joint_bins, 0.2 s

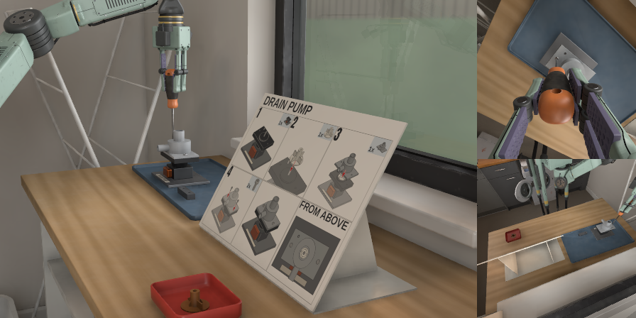R joints -49 121 83 68 63 106 -51, 776 88 248, 0 0 -100, 43 -90 0, 31. Torso joints 619. Base. Camera -20 -1272 403, 58 78 -22, 80 -60 0

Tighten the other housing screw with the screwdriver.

128 126 125 128 131 130 38 0 127 128 128 128
